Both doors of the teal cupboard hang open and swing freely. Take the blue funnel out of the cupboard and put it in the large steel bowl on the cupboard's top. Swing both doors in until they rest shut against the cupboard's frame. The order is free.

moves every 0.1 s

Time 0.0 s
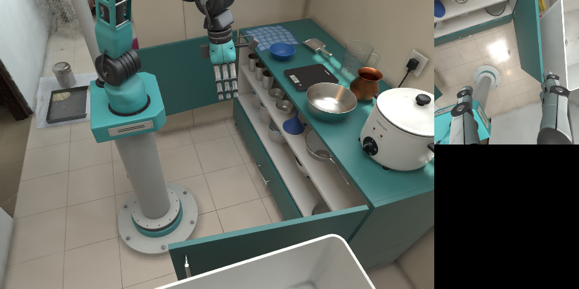C547 R502620420512599489505489401106t500436622i519562623m500562623r481562623

hold
Ri500502499r500502499
Ri500509496r500509496
Ri500512494r500512494
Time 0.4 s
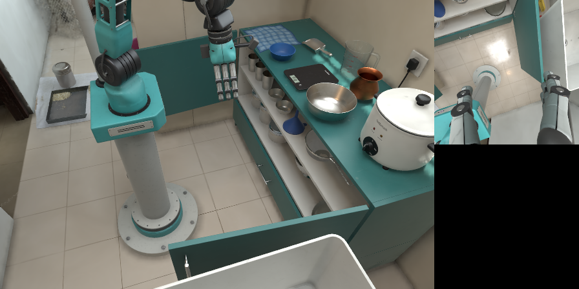C547 R502620420512599489505489401106t500436622i519564622m500562623r481564622

Ri500520488r500520488
hold
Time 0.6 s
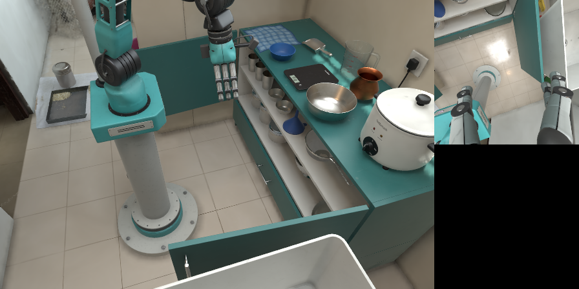C547 R502620420512599489505489401106t500436622i519574618m500562623r481574618

Ri500513490r500513490
Ri500506495r500506495
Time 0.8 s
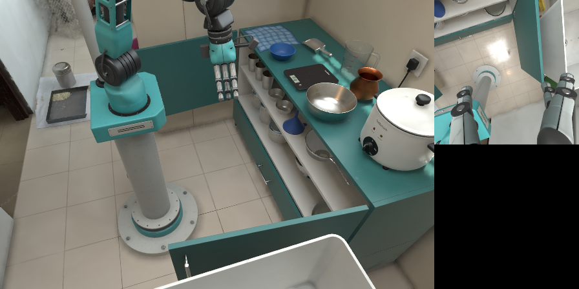C547 R502620420512599489505489401106t500436622i519583611m500562623r481583611

hold
hold
R506504500499500499500t500504500m500496500
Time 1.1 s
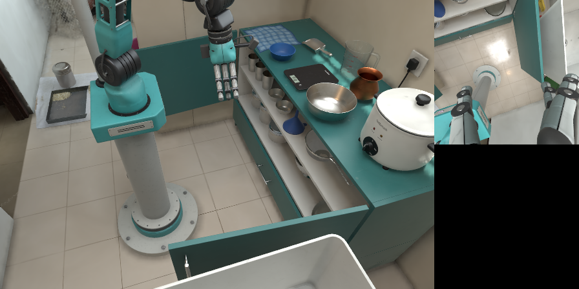C547 R502620420512599489505489401106t500436622i519586609m500562623r481586609

R515511500499499498500t500507500m500493500
R526519501498498496500t500510500m500490500
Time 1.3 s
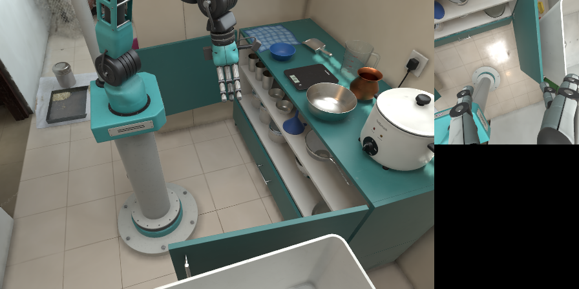C547 R506623420514598489506488401105t500439622i519586609m500559624r481586609

R535525502497498494500t500511500m500490500
R540529505497498493500t500510499m500489499
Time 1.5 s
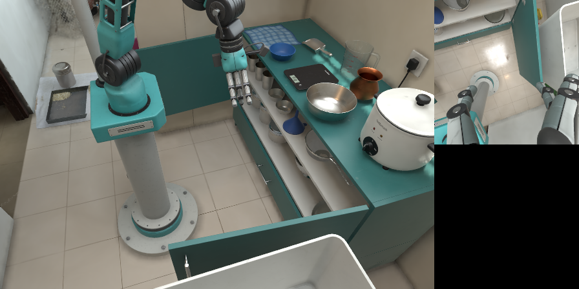C547 R513628420518597487507485401093t500445622i519586609m500552624r481586609

R542532507497498492500t500508499m500489499
R542533510497498492500t500506500m500489500
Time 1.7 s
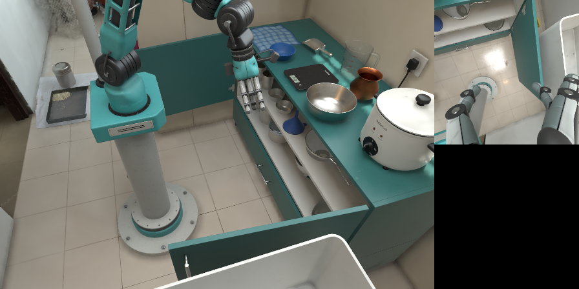C547 R523635422524596485507483402080t500450622i519586609m500546623r481586609

R541533513498497492500t500506500m500489500
R539534515498497491500t500506500m500489500
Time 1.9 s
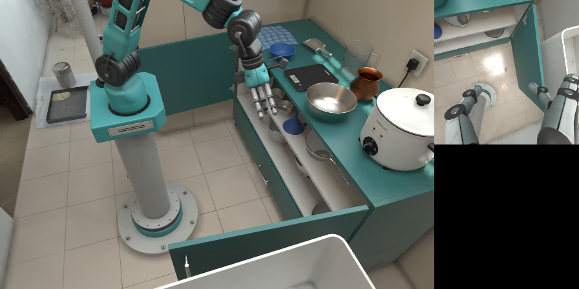C547 R532642424529594484508480402072t500453622i519586609m500540623r481586609

R538535517498497491500t500508500m500489500
R537535520499497491500t500509500m500495500
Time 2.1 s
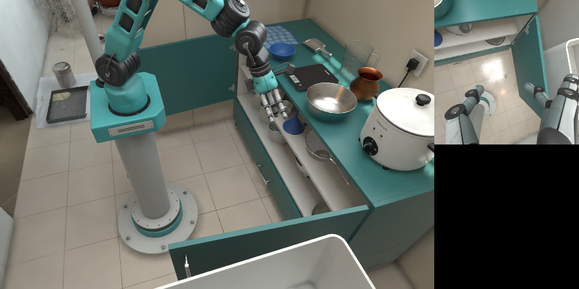C547 R541650428536592483509478403063t500456622i519586609m500534623r481586609

R535535522499497491500t500509500m500495500
R533535525500497490500t500509500
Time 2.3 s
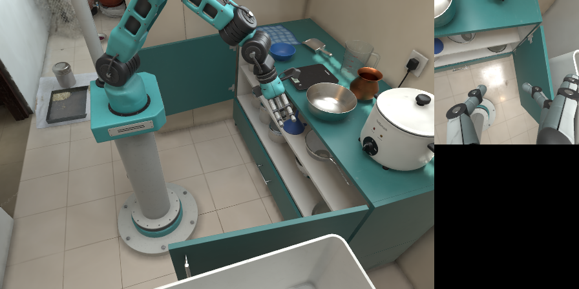C547 R549658433542589483510477403056t500461622i519586609m500531623r481586609

R531535527500497490500t500508500
R529536530501497490500t500499500
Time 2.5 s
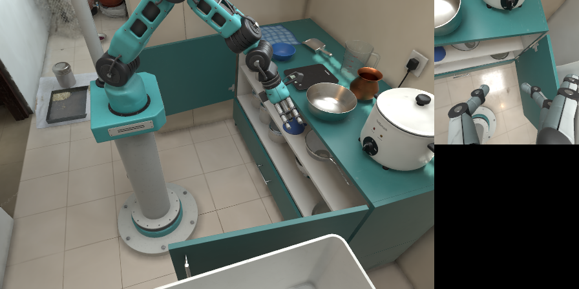C547 R556666439549586484510476403050t500465622i519586609m500529623r481586609

R527536532501497490500t500504499i500499501m500489498r500499501
R523536533501497491500t500501499i500500499m500499500r500500499
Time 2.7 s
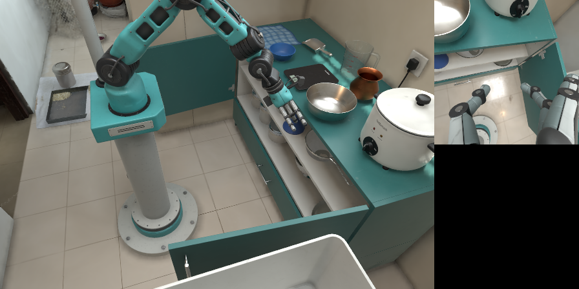C547 R563674446556582486511476403048t500465622i519586609m500528623r481586609

R521536534502496491500
R518536537503496490500t500503500m500505501
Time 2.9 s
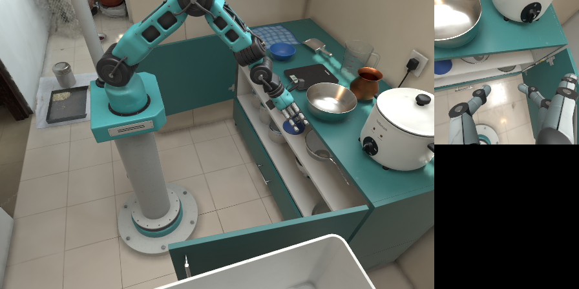C547 R568682453561578489512477403044t500467622i519584610m500526623r481584610

R515536539503496490500
R512535540503496490500i500502498r500502498
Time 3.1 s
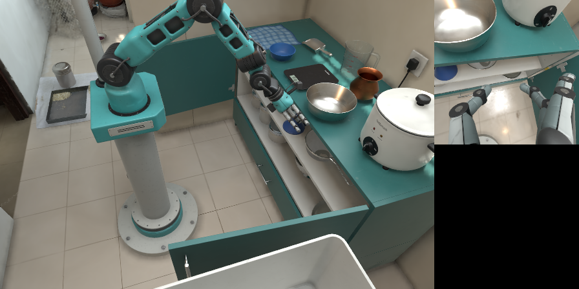C547 R571689462567574492513478403045t500468622i519583611m500528623r481583611

R508536541504496490500i500502498r500502498
R504535541504496490500t500501500i500502498r500502498
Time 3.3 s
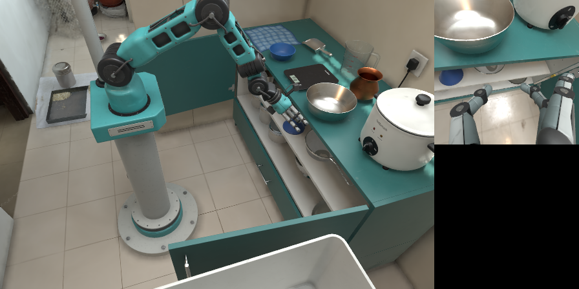C547 R573697471573568496514480403045t500469622i519582612m500529623r481582612

R501535542505496490500i500502498r500502498
R496534543506496490500i500504496r500504496
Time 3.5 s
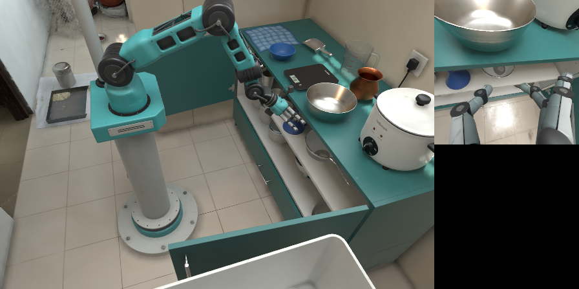C547 R574705480578563501516482403044t500469622i519582612m500529623r481582612

R492533543506495490500
R489532543506495490500
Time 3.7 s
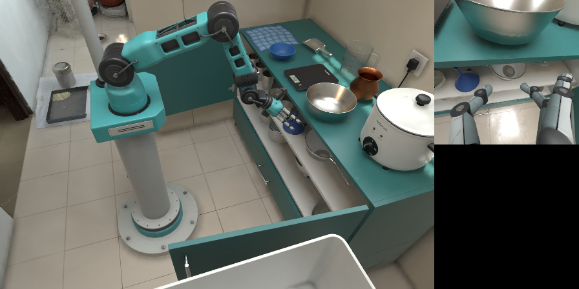C547 R573712490582557506518485403044t500469622i519582612m500529623r481582612

R487532543507495490500
R487532542507495490500
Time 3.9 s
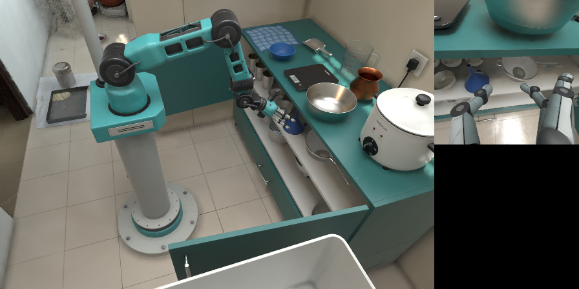C547 R570719500586550512521488403044t500469622i519582612m500529623r481582612

R489534542508495491500
R495535542508495492500
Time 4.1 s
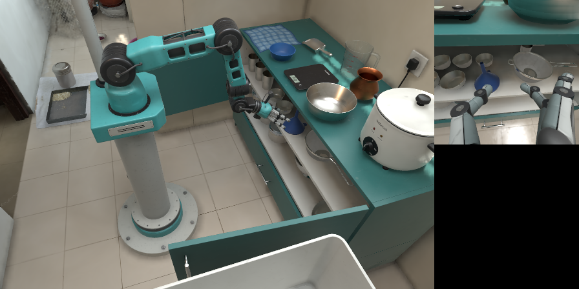C547 R568727509588543518524493403044t500469622i519582612m500529623r481582612

R503535540507495492500
R513533535506496494500
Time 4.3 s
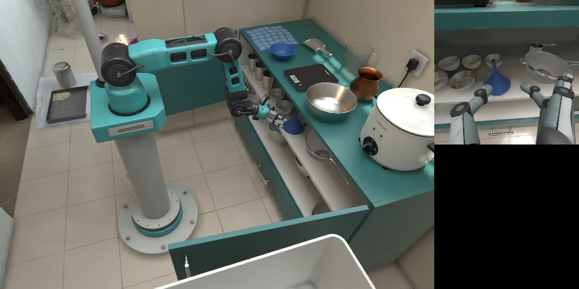C547 R568734519590537524527496404044t500469622i519582612m500529623r481582612

R521529529505497496500
R525523522503498497500
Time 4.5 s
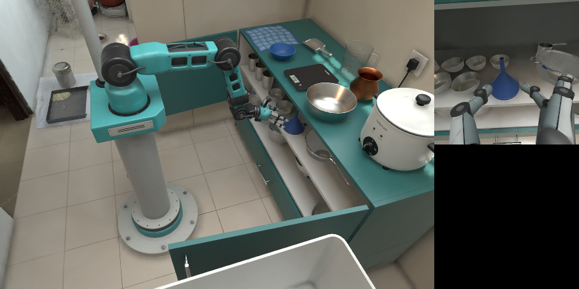C547 R573741525591533527529499404044t500469622i519582612m500529623r481582612

R526517515
R523513511
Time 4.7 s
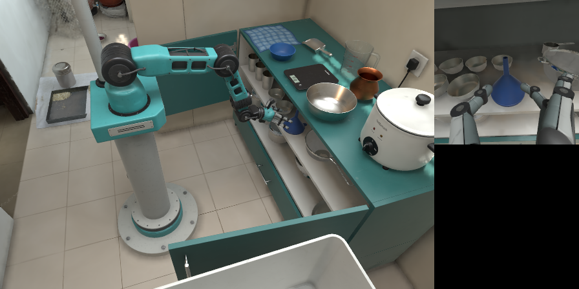C547 R579745529591531528530500404044t500469622i519582612m500529623r481582612

R518510507
R513506504501500500500
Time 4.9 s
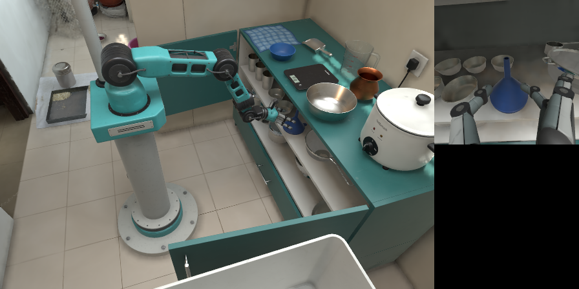C547 R583747531591531528530500404044t500469622i519582612m500529623r481582612

R508503502
R504502501
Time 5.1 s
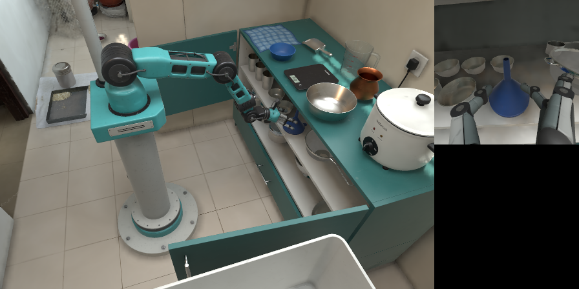C547 R585748531591531528530501404044t500469622i519582612m500529623r481582612

hold
hold
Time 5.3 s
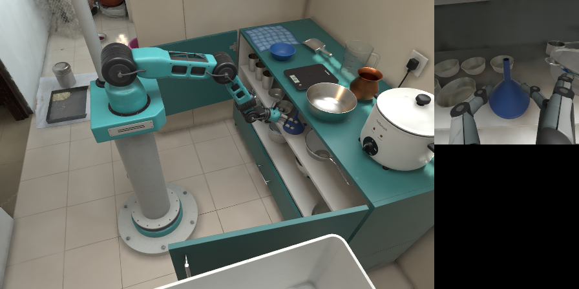C547 R585748531591531528530501404044t500469622i519582612m500529623r481582612

R501500500m500499500
R507502502t500504500m500496500
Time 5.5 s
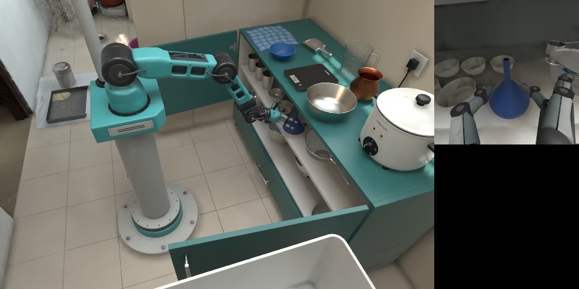C547 R585748531591531528530500404044t500469622i519582612m500529623r481582612

R514504504t500505500m500495500
R516505504m500495500
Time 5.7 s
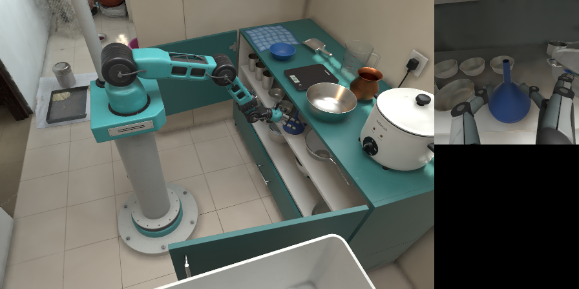C547 R588749532591531528530500404040t500471622i519582612m500526623r481582612

R516504504t500505500m500495500
R513504504t500505500m500495500
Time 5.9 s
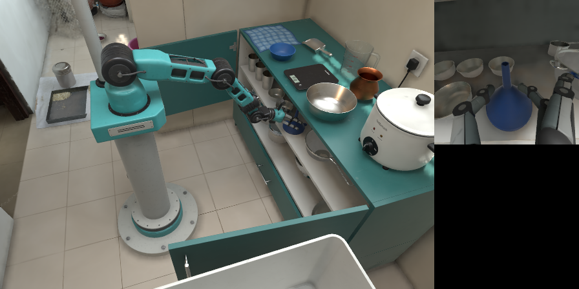C547 R592750533591531528530500404035t500474622i519582612m500524623r481582612

R511503503t500501500m500498500
R507502502t500505499i500503498m500493498r500503498
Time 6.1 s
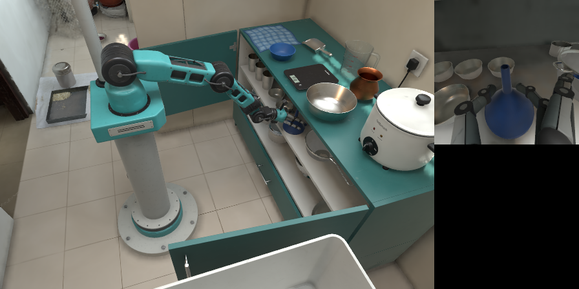C547 R595750534591531528530501404030t500476622i519582612m500521623r481582612

R504502501t500501500i500504496m500499500r500504496
Rt500502499m500497499
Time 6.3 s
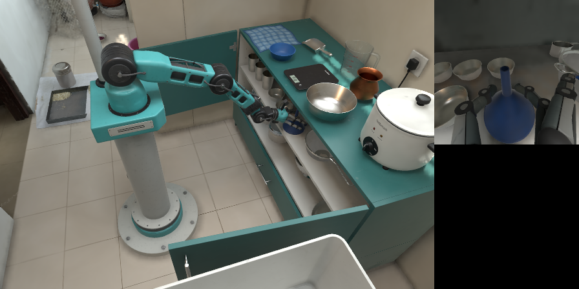C547 R596751534591531528530501404026t500477621i519584611m500518622r481584611

Rt500505499i500501499m500493499r500501499
Rt500501500i500502499m500501500r500502499
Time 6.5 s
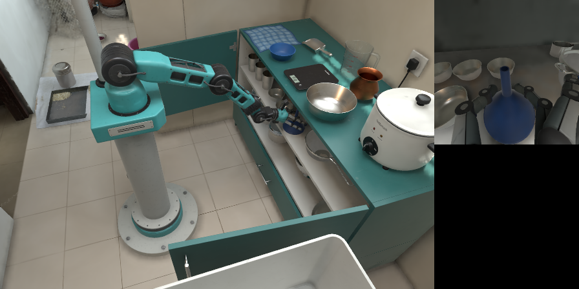C547 R596751534591531528530501404025t500478621i519585609m500518622r481585609

Rt500502501m500499501
Rt500503501m500497501
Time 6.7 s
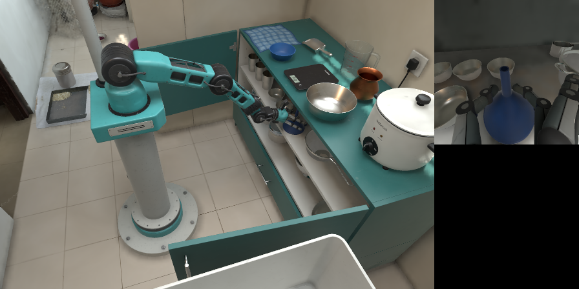C547 R596751534591531528530501404023t500479621i519586608m500517622r481586608

Rm500497501
Rt500505500m500495500
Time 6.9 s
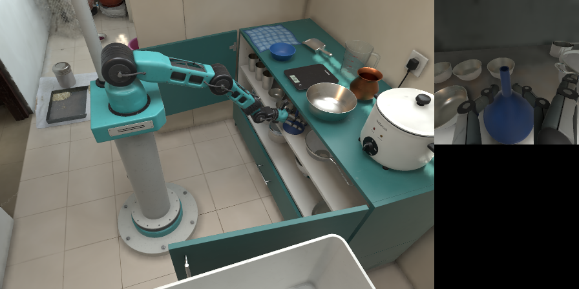C547 R596751534591531528530501404019t500481622i519585610m500515623r481585610

Rt500505500m500495500
Rt500505500m500495500
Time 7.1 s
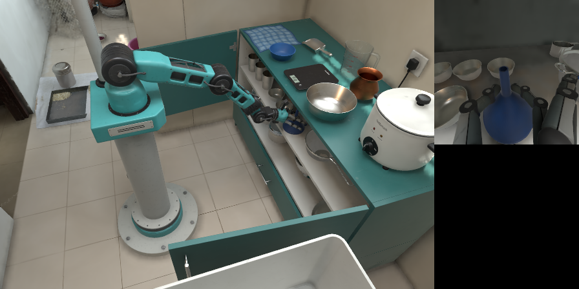C547 R596751534591531528530501404015t500483622i519585610m500513624r481585610

Rt500502499m500497499
Rt500504498i500499500m500492496r500499500
